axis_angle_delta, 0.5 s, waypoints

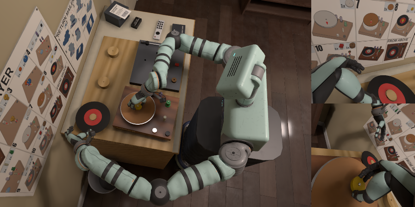R 527 19 116, 0 0 -100, 86 51 0, 30, tips 13 19 104, 20 61 105, 5 61 105. L 752 193 156, 2 -71 -71, -100 -6 3, 70, tips 13 2 105, 18 -81 105, 4 -81 105. Base. Camera 421 405 1095, 2 -39 -92, -99 -16 4

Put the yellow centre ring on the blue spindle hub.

right position: 0.0 0.0 -1.0; gripper: 3.3; thumb: 0.0 -0.3 0.0; index: 0.0 0.2 0.0; middle: 0.0 0.2 0.0
left position: 0.0 0.0 0.0; rotation: 0.99 -0.14 0.00 0.1; gripper: 7.0; thumb: 0.0 -0.1 0.0; index: 0.0 0.0 0.0; middle: 0.0 0.0 0.0
